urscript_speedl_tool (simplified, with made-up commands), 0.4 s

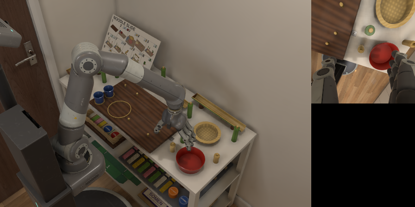R 83 1239 997, 2 100 -2, 89 -2 -45, 152, tips 0 -91 176, 30 90 178, 0 89 178, -30 89 178. Base. Camera 1371, 0 71 70, 100 0 0

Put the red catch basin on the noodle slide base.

speedl(in_tool([-0.049, 0.193, 0.063, 0.01, 0.01, -0.12]), a=5)
rq_move(0)
set_thumb([0.000, 0.000, 0.000])
set_index([0.000, 0.000, 0.000])
set_middle([0.000, 0.000, 0.000])
set_ring([0.000, 0.000, 0.000])
set_base([0.000, 0.000, 0.000])
